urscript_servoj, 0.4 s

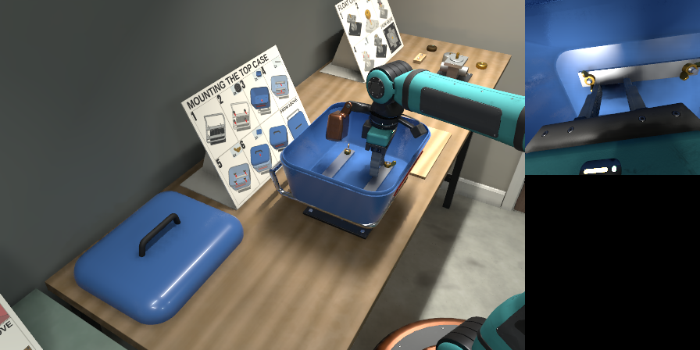R joints 26 -20 119 0 82 -30, 406 -168 102, -1 0 -100, -7 100 0, 40. Camera 165 787 786, 41 -69 -60, -86 -51 0
servoj([0.4530, -0.3561, 2.0783, -0.0023, 1.4232, -0.5259])
rq_move(163)

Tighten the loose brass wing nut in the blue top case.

servoj([0.5544, -0.3524, 2.0771, 0.0005, 1.4181, -0.6293])
rq_move(161)
